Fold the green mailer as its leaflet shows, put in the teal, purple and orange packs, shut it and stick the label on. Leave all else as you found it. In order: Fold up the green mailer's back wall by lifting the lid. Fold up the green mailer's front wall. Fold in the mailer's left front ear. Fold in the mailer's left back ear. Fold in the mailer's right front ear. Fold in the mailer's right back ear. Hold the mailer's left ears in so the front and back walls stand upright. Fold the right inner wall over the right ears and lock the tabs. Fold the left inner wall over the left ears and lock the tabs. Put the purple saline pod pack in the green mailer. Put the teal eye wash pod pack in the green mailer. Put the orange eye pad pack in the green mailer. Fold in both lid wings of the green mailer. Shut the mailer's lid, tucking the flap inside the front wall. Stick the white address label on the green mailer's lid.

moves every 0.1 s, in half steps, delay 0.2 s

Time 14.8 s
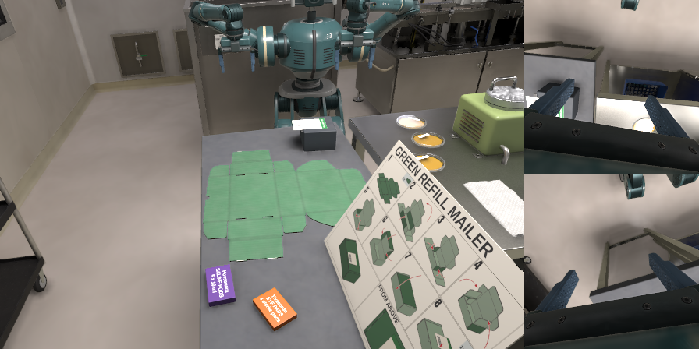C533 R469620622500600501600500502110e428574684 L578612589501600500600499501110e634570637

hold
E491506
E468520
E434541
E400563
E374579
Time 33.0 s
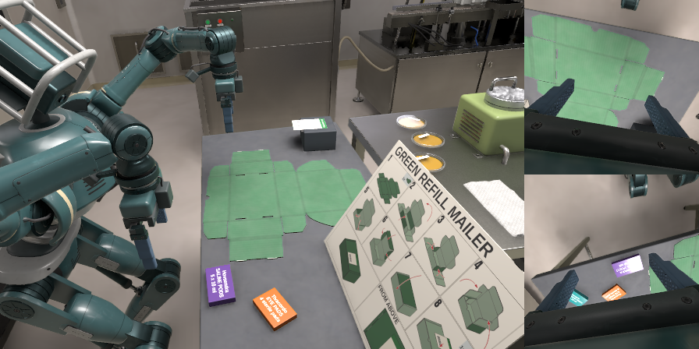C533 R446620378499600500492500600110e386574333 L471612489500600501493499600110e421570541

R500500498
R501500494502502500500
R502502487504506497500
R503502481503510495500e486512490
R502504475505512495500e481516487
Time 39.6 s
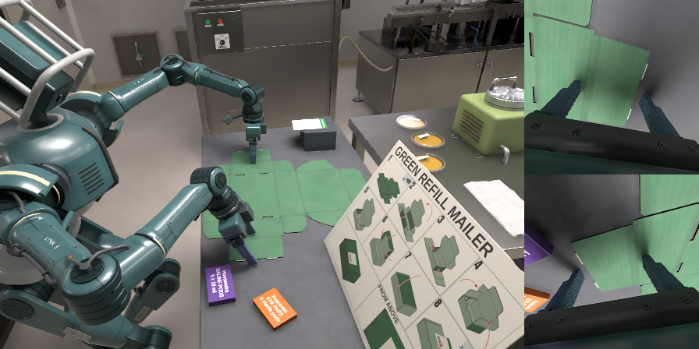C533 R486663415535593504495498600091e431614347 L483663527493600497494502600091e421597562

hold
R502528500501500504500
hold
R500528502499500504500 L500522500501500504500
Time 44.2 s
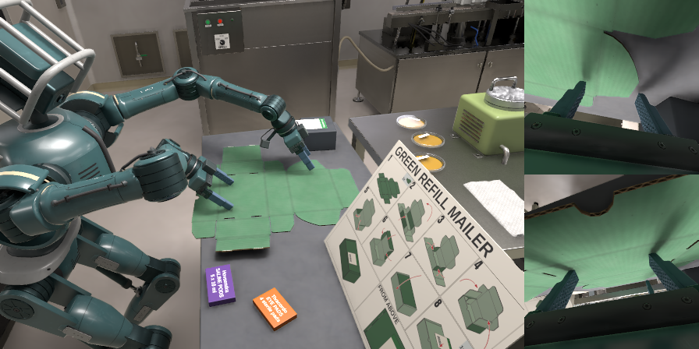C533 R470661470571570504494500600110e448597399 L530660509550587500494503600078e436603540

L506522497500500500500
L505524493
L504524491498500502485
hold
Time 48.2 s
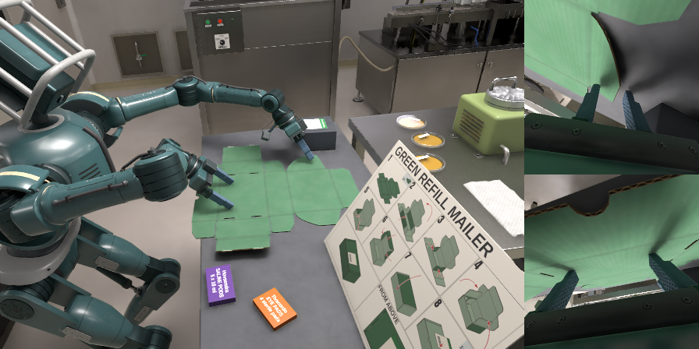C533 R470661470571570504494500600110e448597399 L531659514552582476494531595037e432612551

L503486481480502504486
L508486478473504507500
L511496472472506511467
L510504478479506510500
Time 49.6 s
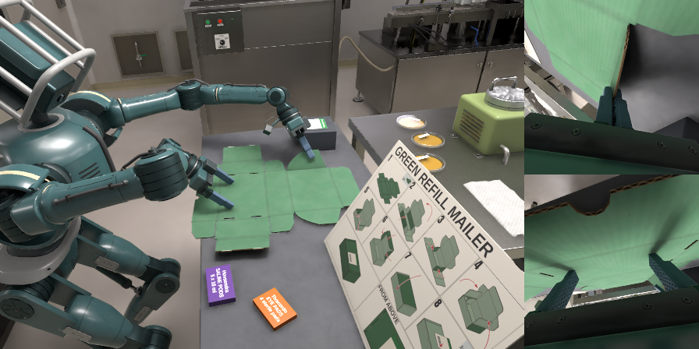C533 R470661470571570504494500600110e448596399 L530652506544577455500551586003e433613549

L442430503503544485500
L432436504503548481500
L428446505504552477500e460488550
L426458505507554472500
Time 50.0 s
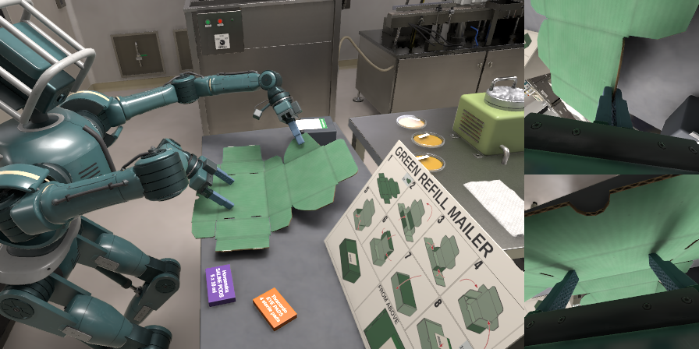C533 R470661470571570504494500600110e448596399 L519638506538573444528549583003e427611558

L428468505510554468500
L430478505512556463500
L434484506511558457500
L438490505512560453500
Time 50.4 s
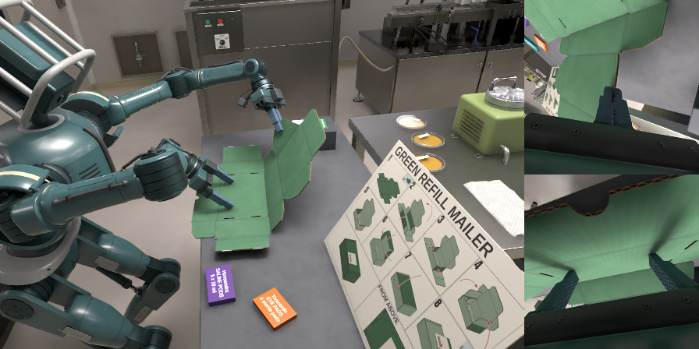C533 R470661470571570504494500600110e448597399 L506630507533569435561538570003e420611566

L440496503513562447500
L439502501514560443500e461514530
L441506499514556441500
L440512495514552441500
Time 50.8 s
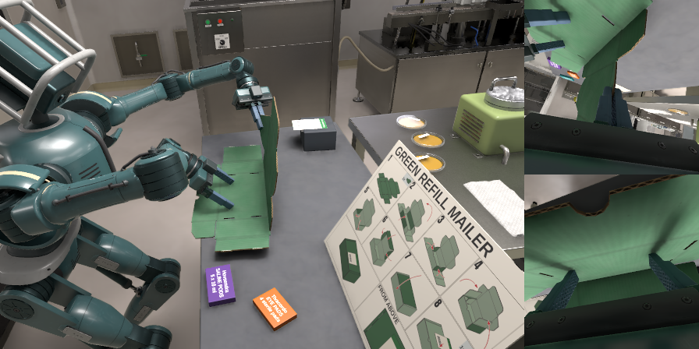C533 R470661470571570504494500600110e448597399 L492628508527563427592506539003e411616574

L442516492514548443500
L445518490512544445500
L449520489509540452500
L459518489505532462500
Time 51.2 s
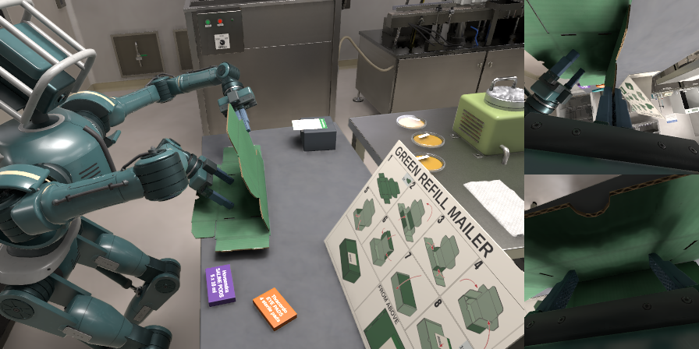C533 R470661470571570505494500600110e448597399 L478631508526559424590457498002e398621582

L472514489502524475500
L484508491500516488500
L497502492498510500500
L528486495499508529500e558490475
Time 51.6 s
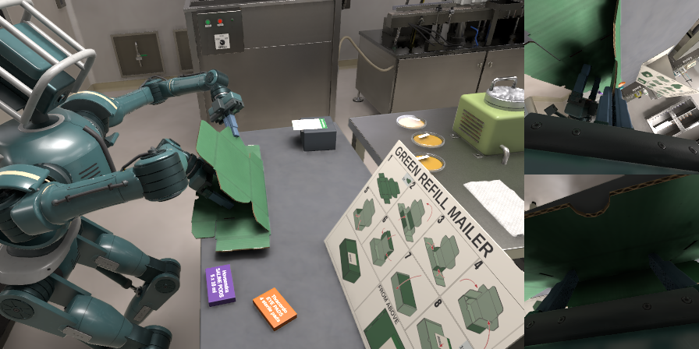C533 R470661470571570505493500600110e448597398 L471635507527557422575437480003e393623584

L558472497500510555500
L575472499500498565500
L575482499498480565500
L573490501500462565500
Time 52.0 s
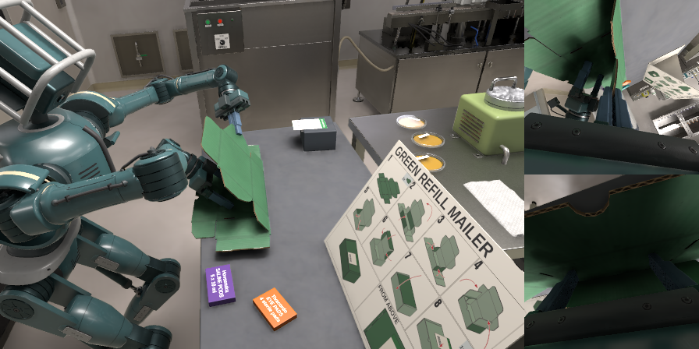C533 R470661470571570505493500600110e448597398 L476631508512560421583450475002e404621579

L571494501503456562500
L573500501507452550500
L575508499511450537538e528468466
L582518505513452526500
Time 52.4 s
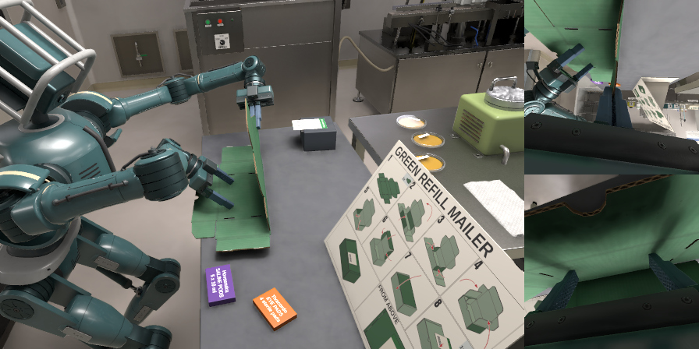C533 R470661470571570504494500600110e448597399 L490628509500561420600492494003e420617566

L586530517516458519500
L562524541512472512500
L527502568
L495492582502496502500
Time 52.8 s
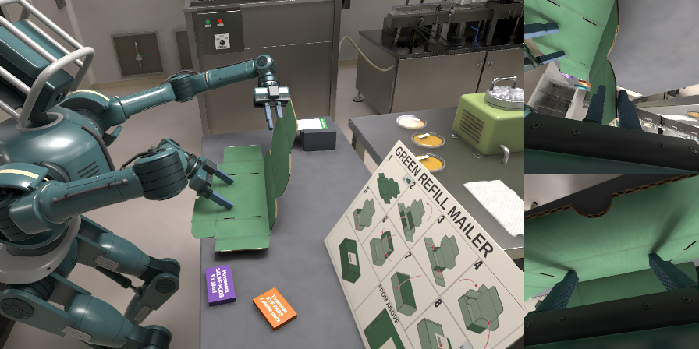C533 R470661470571570504494500600110e448596399 L505630510511567427596512526025e427611558

L477494575
R499520494 L454498549508500499500
R499498494 L432502518515504495500e434502571
R504482491498500513480 L416506499521506492500e420496574
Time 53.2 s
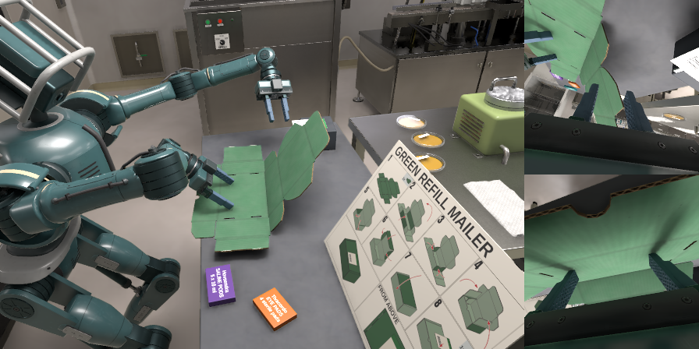C533 R470661470571570504494500600110e448596399 L506629525514569429594513531041e426610560

R517478483498502525500 L404506489523506490500
R529484479499502539500 L400510477526506487500
R534494475498500545500 L407524458526508489500
R534498475498498545500 L416532440526508489500
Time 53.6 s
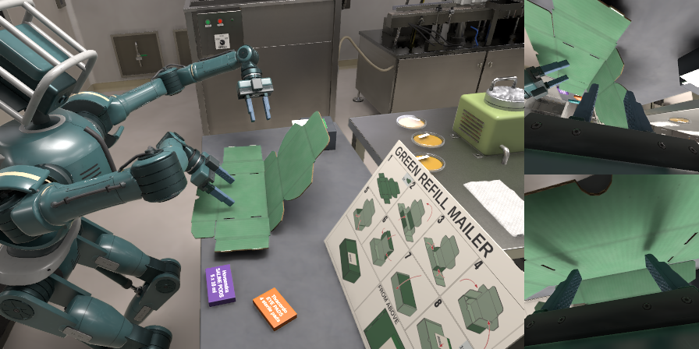C533 R472658468560580503495500600090e447595392 L486630526517579441596501529041e406610577

R530504474498500545500 L419536435526508489500
R526510473498500545500 L421536435525508489500
R523516471498500545500 L421536435525508489500
R522522474497500539500 L423536433525508489500e507486495
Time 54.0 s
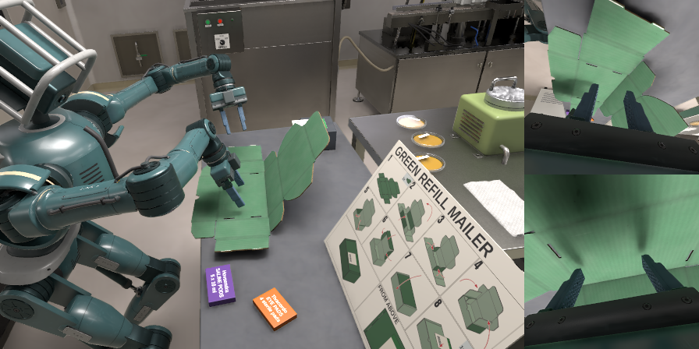C533 R478658463534594502494500600090e447597388 L471635516522586455596489524041e400610581

R512526486498500521500 L432538427525506489500
R503530495 L443540421525506491500
R500534500 L452542415527508491500
R500538500500500500500 L460548416525508489500
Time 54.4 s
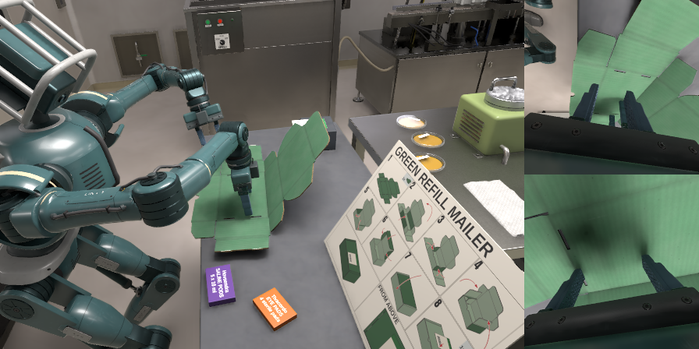C533 R482662458508600501494499600090e448603388 L455643501528591470596477517041e401608580

R500540500 L471564428521506492500
L480566447515504495500
L491542471
hold
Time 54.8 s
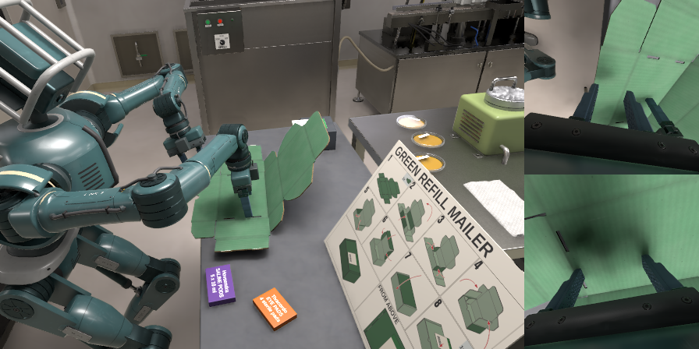C533 R482663458509600501494500600090e449603388 L446653484534593486594467507041e419606566

hold
hold
hold
hold
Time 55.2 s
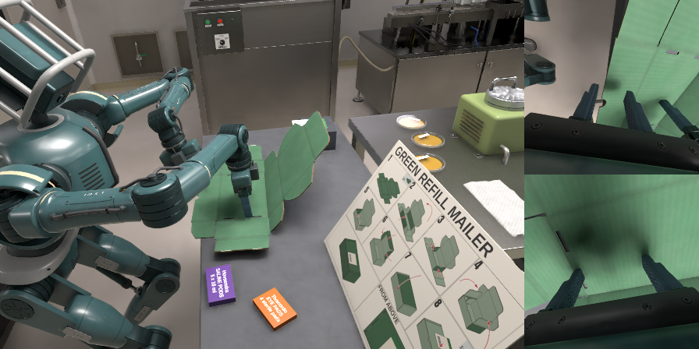C533 R482663458509600501494500600090e449604388 L445658480535593488594466505041e424607562

L506502501
L509504503
hold
hold
hold
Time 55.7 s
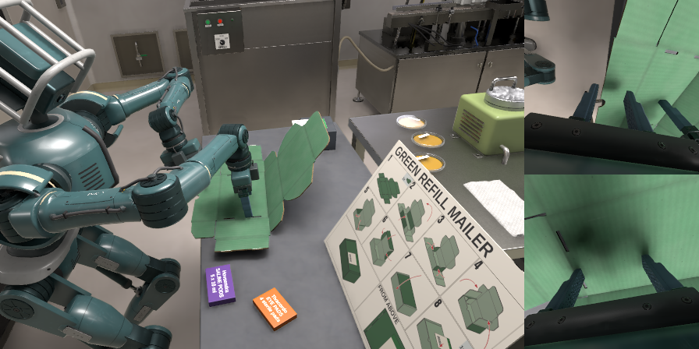C533 R482663458509600501494500600090e449604388 L445658481535593488594466505041e424608562

L508520501500502500500
L514536501e500514502
L521530502e500510502
L525508502
